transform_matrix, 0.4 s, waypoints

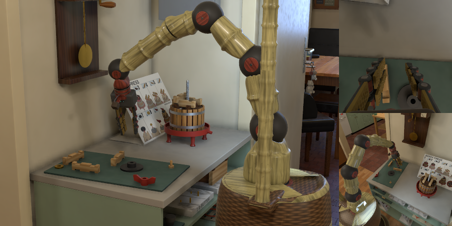R 645 -41 141, 9 -35 -93, -97 -24 0, 40. Base. Camera -570 1663 715, 50 -83 -24, -86 -52 0
matrix: 0.226 -0.970 0.086 0.645 -0.907 -0.242 -0.346 -0.041 0.356 0.001 -0.934 0.141; gripper: 0.040
base: 0.000 0.000 0.000

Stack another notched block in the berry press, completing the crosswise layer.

matrix: 0.273 -0.956 0.104 0.656 -0.899 -0.292 -0.327 0.055 0.343 -0.004 -0.939 0.082
